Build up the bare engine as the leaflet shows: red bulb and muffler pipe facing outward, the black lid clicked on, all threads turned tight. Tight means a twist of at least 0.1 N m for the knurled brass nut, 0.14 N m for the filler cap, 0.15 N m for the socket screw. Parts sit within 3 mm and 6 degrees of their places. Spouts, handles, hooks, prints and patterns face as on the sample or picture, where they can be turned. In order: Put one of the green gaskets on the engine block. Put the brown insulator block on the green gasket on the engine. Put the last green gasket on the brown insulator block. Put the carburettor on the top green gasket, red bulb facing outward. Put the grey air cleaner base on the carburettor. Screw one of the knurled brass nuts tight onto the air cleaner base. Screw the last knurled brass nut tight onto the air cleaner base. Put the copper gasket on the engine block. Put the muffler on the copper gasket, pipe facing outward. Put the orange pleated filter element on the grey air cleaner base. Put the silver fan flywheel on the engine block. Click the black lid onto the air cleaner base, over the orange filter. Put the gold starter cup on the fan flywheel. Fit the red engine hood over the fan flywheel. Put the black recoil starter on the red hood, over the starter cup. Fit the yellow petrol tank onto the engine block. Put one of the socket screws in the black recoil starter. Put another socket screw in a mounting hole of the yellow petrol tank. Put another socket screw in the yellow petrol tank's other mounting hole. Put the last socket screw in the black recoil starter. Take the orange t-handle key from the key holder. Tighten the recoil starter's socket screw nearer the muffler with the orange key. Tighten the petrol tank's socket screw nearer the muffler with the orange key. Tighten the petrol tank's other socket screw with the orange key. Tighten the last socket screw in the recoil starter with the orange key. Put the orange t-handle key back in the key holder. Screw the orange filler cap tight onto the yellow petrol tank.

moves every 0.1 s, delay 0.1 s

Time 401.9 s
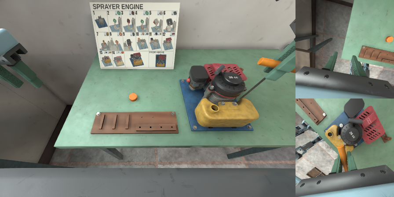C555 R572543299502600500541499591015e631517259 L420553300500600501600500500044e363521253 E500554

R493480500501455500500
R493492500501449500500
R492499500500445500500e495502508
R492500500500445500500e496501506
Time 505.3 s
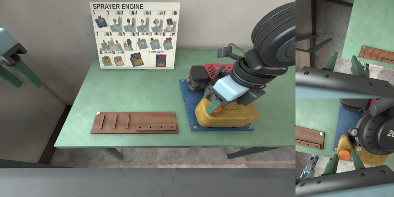C555 R552574292501600499584500555041e625520268 L420553300500600501600500500044e363521253 E500554

R500500500500446500500e500504501
R500501500500446500500
R500500500500446500500e500504501
R500500500500446500500
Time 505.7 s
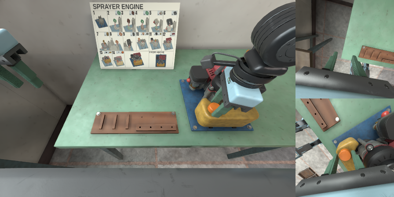C555 R552574292501600500517500599041e626522269 L420553300500600501600500500044e363521253 E500554

R500500500501446500500e499503501
R500501500501460500500
R500503500500482500500
hold
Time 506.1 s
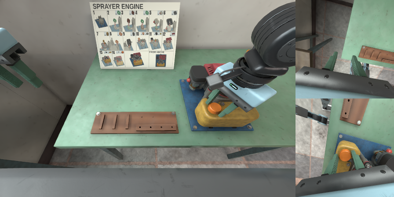C555 R552574292500600500446500584041e626524269 L420553300500600501600500500044e363521253 E500554

R500501500
R500500500500500500492
hold
R501500499500500500492
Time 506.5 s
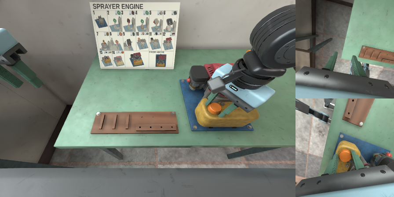C555 R552575292500600500443500582036e626524269 L420553300500600501600500500044e363521253 E500554

R501500499
hold
R501500499500500499492
hold
hold
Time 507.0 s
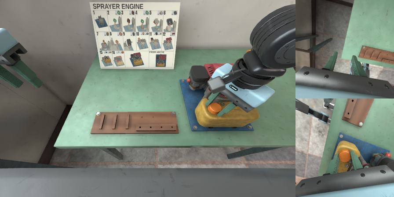C555 R552575292501600500443500582035e626524269 L420553300500600501600500500044e363521253 E500554

R501500499500519500500
R501500499500538500500
R501500499499545500500e499494499
R501500499499544500500
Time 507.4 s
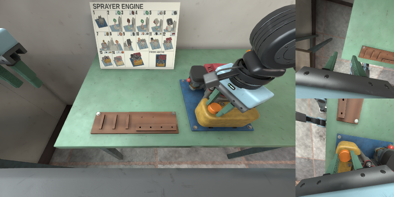C555 R552575292501600500467500595035e626524269 L420553300500600501600500500044e363521253 E500554

R501500499500534500500
R501500499500522500500
R501500498499517500500
R501500498499516500500
